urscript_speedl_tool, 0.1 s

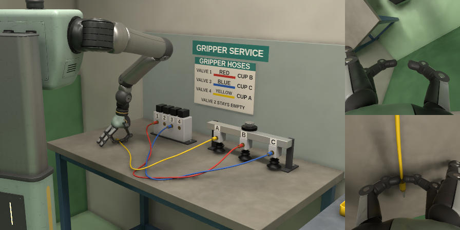R -257 645 1910, -13 99 2, -88 -10 -47, 2, tips 0 -12 126, 23 97 134, 0 7 130, -23 95 135. L -769 414 1973, 11 99 6, -99 12 -10, 21, tips 0 20 129, 23 -101 130, 0 -19 131, -23 -103 129. Base. Camera 645, 0 25 97, 100 0 0

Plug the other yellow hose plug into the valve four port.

speedl(in_tool([-0.007, 0.007, -0.093, 0.00, 0.00, 0.00]), a=5) # right
rq_move(255) # right
set_thumb([0.000, -0.024, 0.018]) # right
set_index([0.000, -0.018, 0.011]) # right
set_middle([0.000, 0.035, 0.036]) # right
set_ring([0.000, -0.027, 0.015]) # right
speedl(in_tool([0.000, 0.000, 0.000, 0.00, 0.00, 0.00]), a=5) # left
rq_move(212) # left
set_thumb([0.000, 0.000, 0.000]) # left
set_index([0.000, 0.000, 0.000]) # left
set_middle([0.000, 0.000, 0.000]) # left
set_ring([0.000, 0.000, 0.000]) # left
set_base([0.000, 0.000, 0.00])
